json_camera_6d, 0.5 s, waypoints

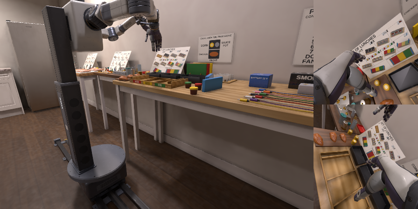R -18 -392 1143, 4 95 30, 10 -31 95, 96, tips 15 -12 123, 21 106 124, 4 106 125, -13 107 122, -28 104 102. L -52 -573 1437, 4 95 30, -72 23 -65, 96, tips 15 12 123, 21 -106 124, 4 -106 125, -13 -107 122, -28 -104 102. Base. Camera 1069, -4 -95 -30
{"right": {"position": [-0.018, -0.392, 1.143], "rotation": [-0.994, 0.009, 0.112, 0.103, -0.305, 0.947], "gripper": 0.096, "thumb": [0.015, -0.012, 0.123], "index": [0.021, 0.106, 0.124], "middle": [0.004, 0.106, 0.125], "ring": [-0.013, 0.107, 0.122], "little": [-0.028, 0.104, 0.102]}, "left": {"position": [-0.052, -0.573, 1.437], "rotation": [0.691, 0.190, -0.697, -0.722, 0.231, -0.652], "gripper": 0.096, "thumb": [0.015, 0.012, 0.123], "index": [0.021, -0.106, 0.124], "middle": [0.004, -0.106, 0.125], "ring": [-0.013, -0.107, 0.122], "little": [-0.028, -0.104, 0.102]}, "base": [0.000, 0.000, 0.000]}

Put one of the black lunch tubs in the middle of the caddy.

{"right": {"position": [-0.016, -0.391, 1.142], "rotation": [-0.994, 0.007, 0.111, 0.103, -0.307, 0.946], "gripper": 0.096, "thumb": [0.015, -0.012, 0.123], "index": [0.021, 0.106, 0.124], "middle": [0.004, 0.106, 0.125], "ring": [-0.013, 0.107, 0.122], "little": [-0.028, 0.104, 0.102]}, "left": {"position": [-0.050, -0.573, 1.435], "rotation": [0.691, 0.193, -0.697, -0.722, 0.231, -0.652], "gripper": 0.096, "thumb": [0.015, 0.012, 0.123], "index": [0.021, -0.106, 0.124], "middle": [0.004, -0.106, 0.125], "ring": [-0.013, -0.107, 0.122], "little": [-0.028, -0.104, 0.102]}, "base": [0.000, -0.084, 0.038]}
